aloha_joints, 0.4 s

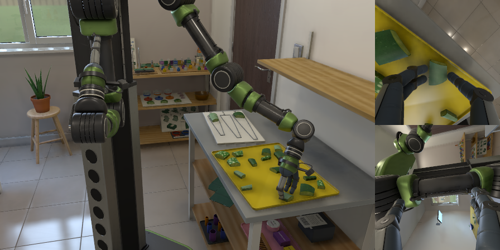R joints 54 -16 127 -2 111 1, 117 -264 1323, -57 81 14, -12 9 -99, 126, tips 0 -75 146, 12 74 147, -12 74 147. L joints -3 33 37 40 -81 69, 605 120 830, 0 0 -100, -23 -97 0, 38, tips 0 28 145, 12 -27 146, -12 -28 146. Torso joints 762. Base. Camera 784 -940 1530, -45 80 -39, 87 49 0
[-0.058, 0.572, 0.641, 0.697, -1.410, 1.209, 0.30, 0.000, 0.028, 0.145, 0.012, -0.027, 0.146, -0.012, -0.028, 0.146, 0.951, -0.279, 2.219, -0.029, 1.931, 0.018, 1.00, 0.000, -0.075, 0.146, 0.012, 0.074, 0.147, -0.012, 0.074, 0.147, 0.762, 0.000, 0.000, 0.000]

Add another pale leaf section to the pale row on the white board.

[-0.059, 0.596, 0.567, 0.703, -1.370, 1.176, 0.15, 0.000, 0.025, 0.145, 0.012, -0.025, 0.147, -0.012, -0.024, 0.146, 0.952, -0.279, 2.220, -0.029, 1.931, 0.019, 1.00, 0.000, -0.075, 0.146, 0.012, 0.074, 0.147, -0.012, 0.074, 0.147, 0.762, 0.000, 0.000, 0.000]
